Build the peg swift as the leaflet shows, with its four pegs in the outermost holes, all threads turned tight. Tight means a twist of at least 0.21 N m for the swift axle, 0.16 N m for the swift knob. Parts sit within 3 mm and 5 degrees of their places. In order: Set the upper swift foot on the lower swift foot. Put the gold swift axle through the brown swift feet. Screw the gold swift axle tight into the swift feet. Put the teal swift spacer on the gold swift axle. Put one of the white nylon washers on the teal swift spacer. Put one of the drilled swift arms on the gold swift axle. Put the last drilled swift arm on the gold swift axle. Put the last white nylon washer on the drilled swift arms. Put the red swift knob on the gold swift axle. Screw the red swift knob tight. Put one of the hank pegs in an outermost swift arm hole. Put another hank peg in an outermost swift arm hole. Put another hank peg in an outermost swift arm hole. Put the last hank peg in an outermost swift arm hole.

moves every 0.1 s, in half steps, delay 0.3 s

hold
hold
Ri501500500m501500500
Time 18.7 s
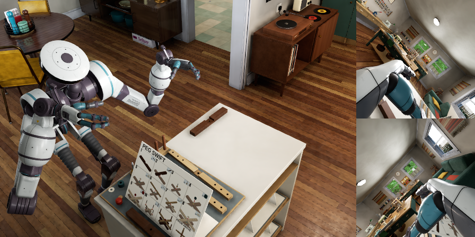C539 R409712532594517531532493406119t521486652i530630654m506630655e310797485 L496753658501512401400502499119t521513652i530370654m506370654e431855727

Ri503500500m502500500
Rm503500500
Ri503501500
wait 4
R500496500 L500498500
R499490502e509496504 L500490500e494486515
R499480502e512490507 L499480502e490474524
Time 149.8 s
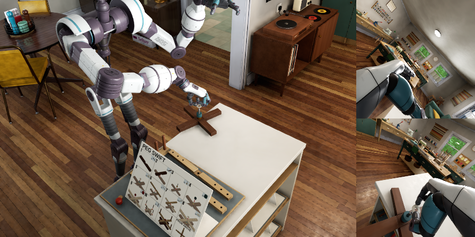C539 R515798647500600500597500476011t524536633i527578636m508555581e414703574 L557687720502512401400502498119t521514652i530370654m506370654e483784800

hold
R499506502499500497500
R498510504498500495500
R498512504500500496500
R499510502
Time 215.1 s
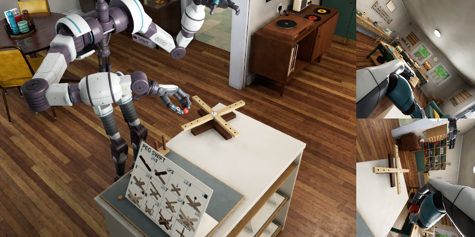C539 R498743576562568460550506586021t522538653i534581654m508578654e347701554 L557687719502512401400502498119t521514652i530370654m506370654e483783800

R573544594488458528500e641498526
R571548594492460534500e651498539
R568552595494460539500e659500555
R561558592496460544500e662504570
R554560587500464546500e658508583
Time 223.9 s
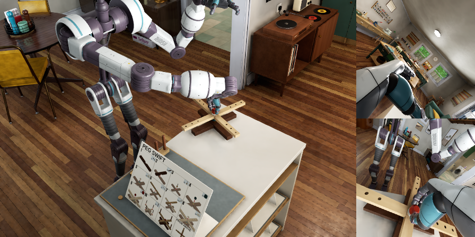C539 R537797638500600500461500592021t521537653i533580654m509577654e445721610 L557687719502512401400502498119t521514652i530370654m506370654e483784800

R496500498
R494500498
R496498498
R497498501
hold
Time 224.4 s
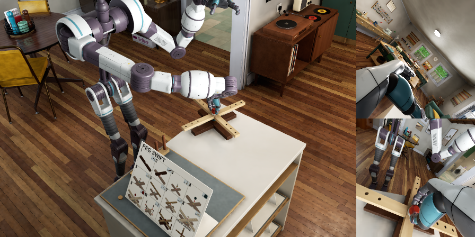C539 R537797638500600500461500592021t521537653i533580654m509577654e444721609 L557687719502512401400502498119t521513652i530370654m506370654e483783800

R499502502
R499504502
R499504502
R499504502
hold
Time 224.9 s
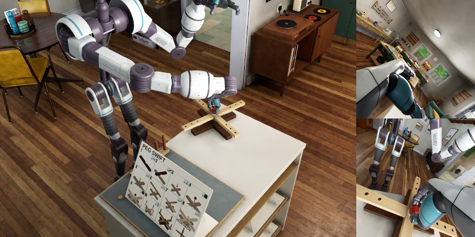C539 R537797638500600500461500592021t521537653i533580654m509577654e444721609 L557687719502512401400502498119t521513652i530370654m506370654e483783800

hold
R499502506
R500500504
R501500498
R502502496
hold
R501504498
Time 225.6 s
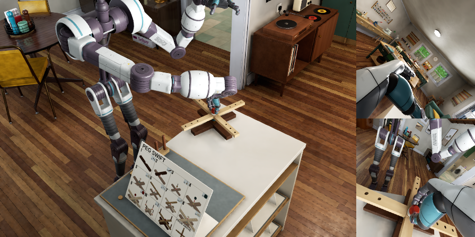C539 R537797638500600500461500592021t521537653i533580654m509577654e444721609 L557687719502512401400502498119t521513652i530370654m506370654e483784800

R500504500
hold
R502504501
R504500502
hold
R504500502
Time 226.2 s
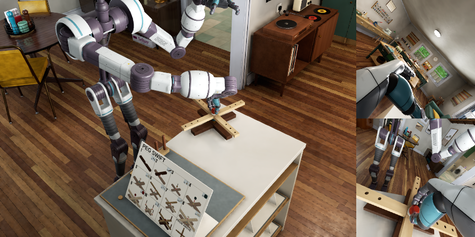C539 R537797638500600500461500592021t522537653i533580654m509577654e445721610 L557687719502512401400502498119t521514652i530370654m506370654e483783800

R504498500
R503498499
R500502500
hold
R500504500
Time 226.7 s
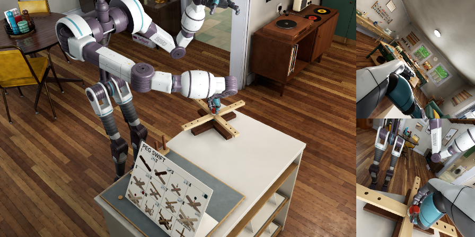C539 R537797638500600500461500592021t522537653i533580654m509577654e445721610 L557687719502512401400502498119t521513652i530370654m506370654e483783800

R500504500
hold
R502504501
R503502499
R503500497
R503502499
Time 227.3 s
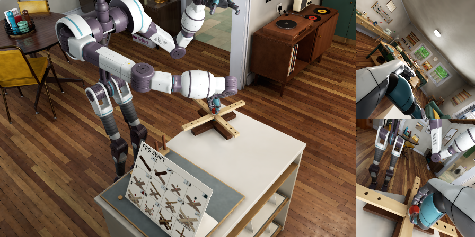C539 R537797638500600500461500592021t522537653i533580654m509577654e445721610 L557687719502512401400502498119t521514652i530370654m506370654e483783800

R499502502
R499504502
hold
R500506500
hold
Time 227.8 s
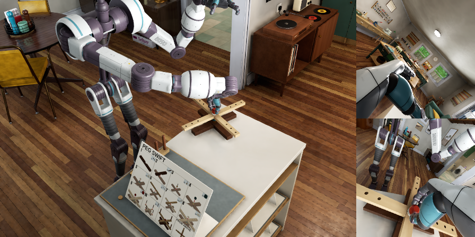C539 R537797638500600500461500592021t522537653i533580654m509577654e445721610 L557687719502512401400502498119t521513652i530370654m506370654e483783800

R501502498
R502502494
R502500494
R500498496
R498498499
R498500499
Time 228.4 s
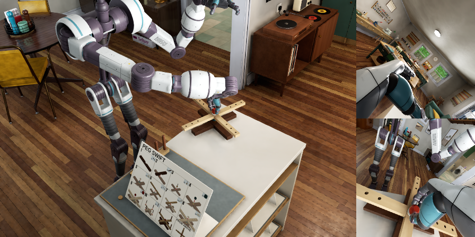C539 R538797638500600500461500592021t522537653i533580654m509577654e445721611 L557687720502512401400502498119t521513652i530370654m506370654e483784800

R498504499
hold
R500504500
R499506497
R500504496t504534487m500487495
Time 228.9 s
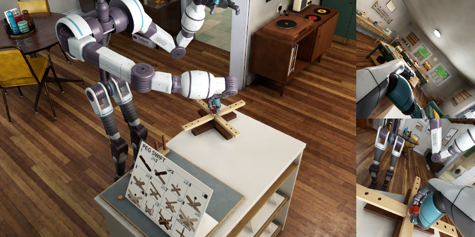C539 R537797638500600500461500592021t522537653i533580654m509577654e445721610 L557687719502512401400502498119t521514652i530370654m506370654e483783800

R498502495
R497500497
R498500499
R499502502
R499504502
R500504500
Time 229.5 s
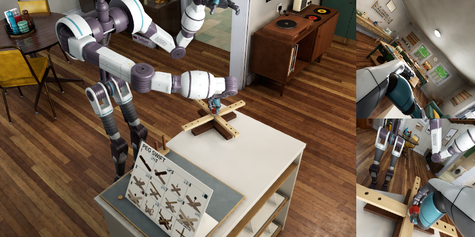C539 R537797637500600500461500592021t522537653i533580654m509577654e445721610 L557687719502512401400502498119t521514652i530370654m506370654e483784800

hold
R496502498
R494502498
R496500498
R496498498
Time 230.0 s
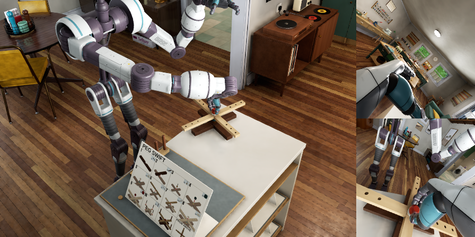C539 R537797638500600500461500592021t522537653i533580654m509577654e444721610 L557687719502512401400502498119t521514652i530370654m506370654e483783800

R497498501
R499500502
R502502501
R502504501
hold
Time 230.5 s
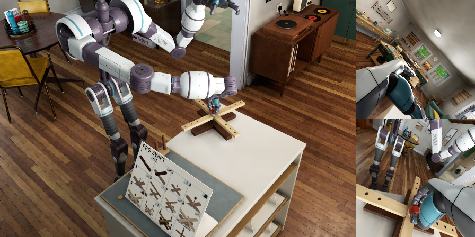C539 R536797637500600500461500592021t522537653i533580654m509577654e444721609 L557687719502512401400502498119t521513652i530370654m506370654e483783800

R499504502
hold
R497502501
R499500502
R501502503
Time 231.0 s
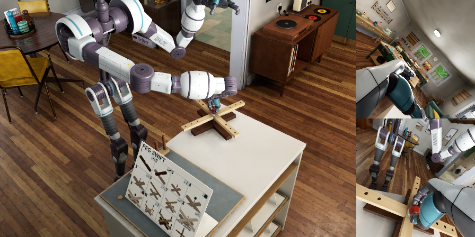C539 R537797637500600500461500592021t522537653i533580654m509577654e444721609 L557687719502512401400502498119t521514652i530370654m506370654e483783800

hold
hold
R502504501
R499504502
R500502504
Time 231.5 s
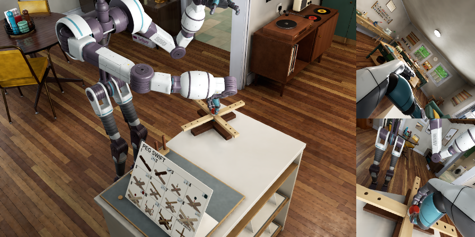C539 R537797637500600500461500592021t522537653i533580654m509577654e444722609 L557687719502512401400502498119t521514652i530370654m506370654e483783800

hold
R501502503
hold
R500502500
hold
R501500503
R502498505
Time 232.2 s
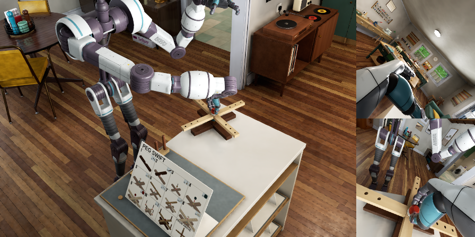C539 R537797638500600500461500592021t522537653i533580654m509577654e444722609 L557687719502512401400502498119t521514652i530370654m506370654e483783800

R501498507
hold
R501496503
R502498501
R501502498
hold
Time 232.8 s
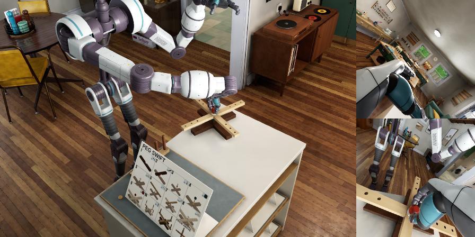C539 R537797638500600500461500592021t522537653i533580654m509577654e444721609 L557687719502512401400502498119t521514652i530370654m506370654e483783800

R500504500
R500504500
R500506500
hold
hold
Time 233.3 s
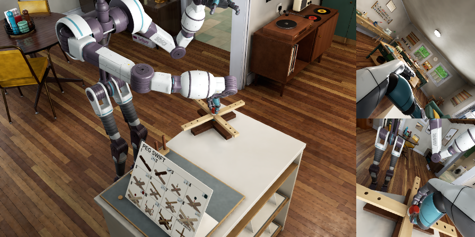C539 R537797638500600500461500592021t522537653i533580654m509577654e444722610 L557687719502512401400502498119t521514652i530370654m506370654e483783800

R502504501
R504500502
hold
R504500500
R504498500
R502500501
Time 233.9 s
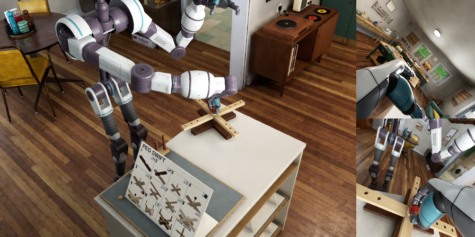C539 R537797638500600500461500592021t523537653i533580654m509577654e445722610 L557687719502512401400502498119t521514652i530370654m506370654e483784800

R500502500
R498504499t502534487i497481494
R500504500
R500504500
hold
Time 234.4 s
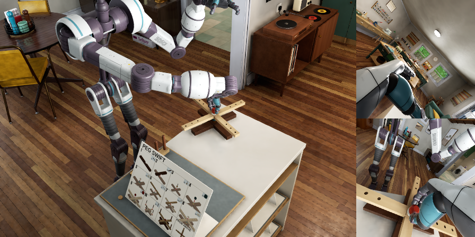C539 R537797638500600500461500592021t522537653i533580654m509577654e445722610 L557687719502512401400502498119t521513652i530370654m506370654e483783800

R503504499
R504502495
R503500497
R503500497
R502498496
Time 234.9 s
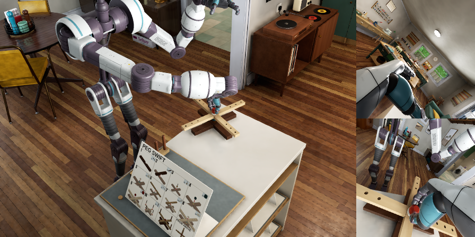C539 R538797638500600500461500592021t522537653i533580654m509577654e445722611 L557687719502512401400502498119t521514652i530370654m506370654e483784800

R499498497
R498502499
hold
R500504500
R500504500
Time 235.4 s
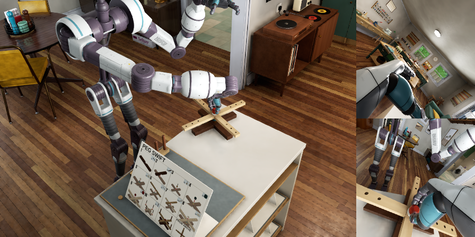C539 R538797638500600500461500592021t522537653i533580654m509577654e445722611 L557687719502512401400502498119t521513652i530370654m506370654e483783800

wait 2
R499502497
R500500496
hold
R498498495
R499498497
R500500500
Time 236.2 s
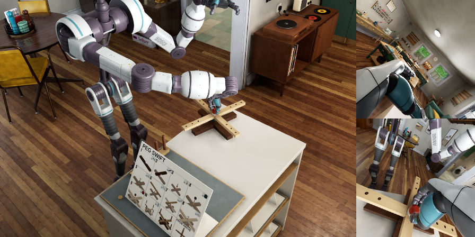C539 R538797638500600500461500592021t522537653i533580654m509578654e445722611 L557687720502512401400502498119t521514652i530370654m506370654e483784800

R499504502
hold
R500504500
hold
hold
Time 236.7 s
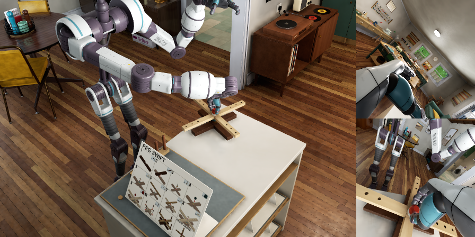C539 R538797637500600500461500592021t522537653i533580654m509577654e445722611 L557687719502512401400502498119t521513652i530370654m506370654e483783800

R498504499
hold
hold
R500500500
hold
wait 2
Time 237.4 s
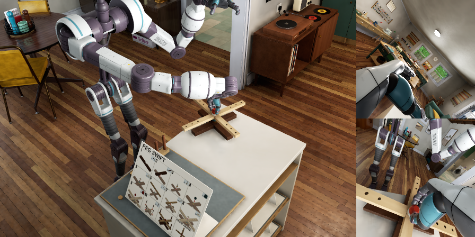C539 R537797637500600500461500592021t522537653i533580654m509577654e445722610 L557687719502512401400502498119t521514652i530370654m506370654e483783800

hold
R498502499500520500500
R499504497500542500500
R498504495501568498500e436514420
R500506496501588498500
R498506495503594497500e410508405
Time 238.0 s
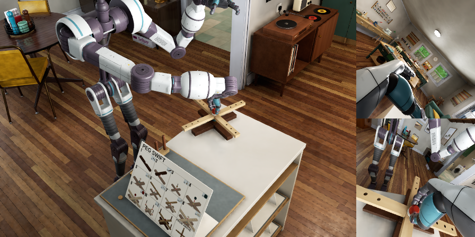C539 R537797637500600499470501595021t522537653i533580654m509577654e441723606 L557687720502512401400502498119t521513652i530370654m506370654e483783800

R497504497503592497500
R499504497502584496500e434470430
R499504497502572496500
R499502497502566496500e466452462
R500502500501562498500
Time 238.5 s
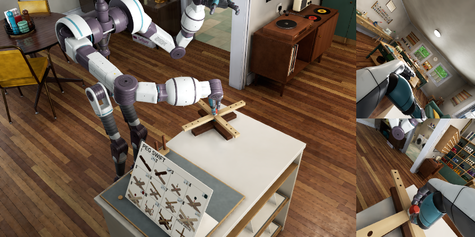C539 R537797637499600499546501589021t522537653i533580654m509577654e422721584 L557687719502512401400502498119t521513652i530370654m506370654e483784800

R500502500501556498500
R500502500501552498500e488474486
R499502502501552498500e489498491
R499502502500554500500
R499502502500556500500
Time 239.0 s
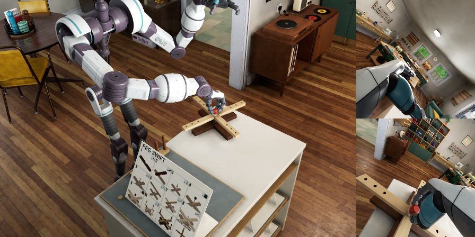C539 R537797637499600500587501549021t522537653i533580654m509577654e416710577 L557687719502512401400502498119t521513652i530370654m506370654e483783800

R499502502498558499500
R499502502498564499500
R499502502498576499500e521530522
R500502504500586500500
R500502504498592499500e549530547
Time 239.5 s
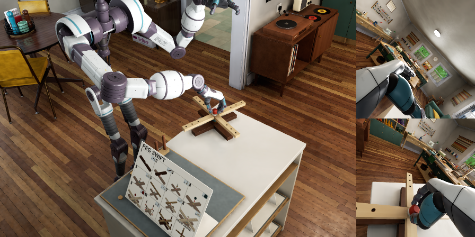C539 R537797637499600500600501505021t521537653i533580654m509578654e415712577 L557687719502512401400502498119t521514652i530370654m506370654e483783800

R500502504498598499500e562528559
R500502504497600501500
R500502504497594501500e565532576
R500502504497574501500
R500502504498550504500
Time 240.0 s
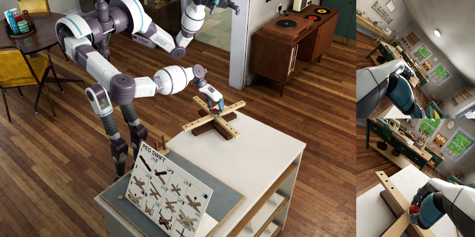C539 R536797637501600501566500425021t521537653i533580654m509578654e428723590 L557687719502512401400502498119t521513652i530370654m506370654e483783800

R499502502498524504500
hold
hold
hold
Rt503522493i498488496m499491496
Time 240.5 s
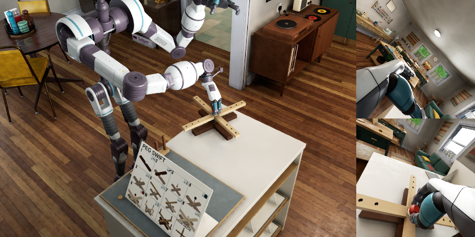C539 R537797637500600500523500403021t521537653i533580654m509578654e436727600 L557687719502512401400502498119t521513652i530370654m506370654e483783800

Rt501505499i500497499m500498499
R497500501500498500500t500499500i500501500m500501500
R498500499500494500500
R498500499500480500500t499499500i499500500e489486480
R500498500500460500500t499499500i499500500m500501500
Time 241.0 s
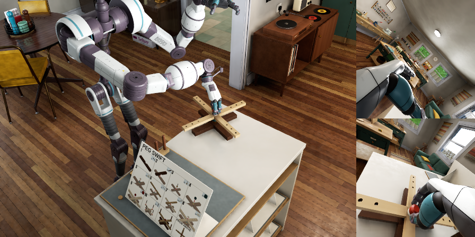C539 R537797637500600500524500403024t522536653i534582655m509579654e436727600 L557687719502512401400502498119t521513652i530370654m506370654e483783800

R499498497502434501500t499497500i500503500m500504500
R499500497502412501500t500492500i500507500m500509500e442470432
R500500496502402501500t500491500i500511500m500511500
R500498496502402501500t500494500i500507500m500507500e436468436
R501500494503404499500i500501500
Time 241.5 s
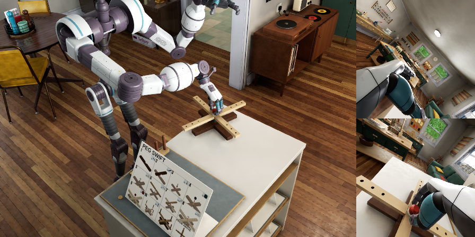C539 R536797637499600499566500424032t521532653i533586655m509583654e428721589 L557687720502512401400502498119t521513652i530370654m506370654e483784800

R502498494503408499500i500497500e453468458
R502500494504422500500m500499500e472456473
R502496496504436500500e489450484
R502500496504442500500
R503500497502444501500
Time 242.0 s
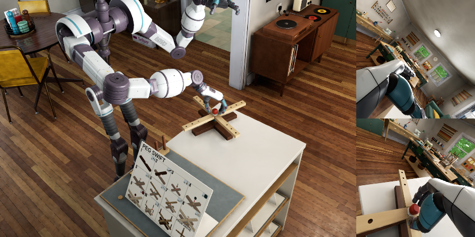C539 R537797637499600498600501499044t521526653i533590655m509590655e416711578 L557687719502512401400502498119t521514652i530370654m506370654e483783800

R504498495502448501500
R503500499502450501500
R503502499504450502500
R504502502502446501500e503576514
R502500501502440501500e506598527
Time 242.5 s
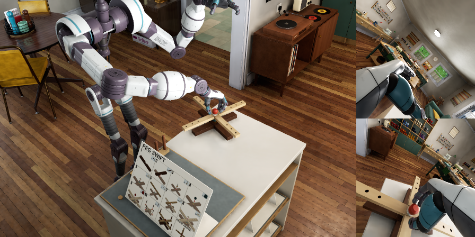C539 R537797636500600499588501548043t521526653i533590655m509590655e417708577 L557687719502512401400502498119t521514652i530370654m506370654e483783800

R500504500501436503500
R503500499501428503500
R504500502498418504500
R503504503498412504500
R504500506498406504500
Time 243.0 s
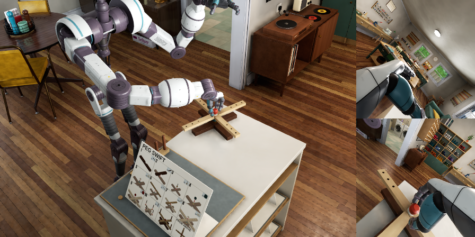C539 R537797636501600500553500585043t521526653i533590655m509590655e418724582 L557687719502512401400502498119t521513652i530370654m506370654e483783800

R502500505498410504500e594478601
R502498505498430504500
R499496502496454505500
R497498501496478505500
hold
